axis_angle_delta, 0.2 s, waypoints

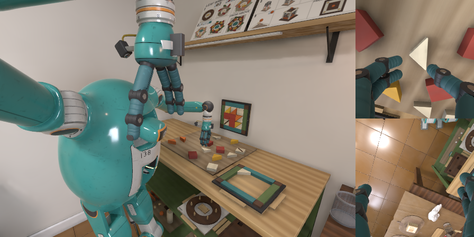R 326 -250 451, 0 0 -100, 0 100 0, 126, tips 0 -75 146, 12 74 147, -12 74 147. L 249 481 77, 1 -3 -100, 16 99 -3, 36, tips 0 27 145, 12 -26 147, -12 -26 147. Base. Camera 472 -506 534, -38 88 -28, 92 39 0

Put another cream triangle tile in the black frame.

right position: 0.1 0.0 -0.1; rotation: 0.37 -0.93 0.01 0.2
left position: -0.7 0.5 -0.2; rotation: 0.21 0.27 0.94 2.2; gripper: 3.6; thumb: 0.0 0.0 0.0; index: 0.0 0.0 0.0; middle: 0.0 0.0 0.0
base: 0.0 0.0 0.0
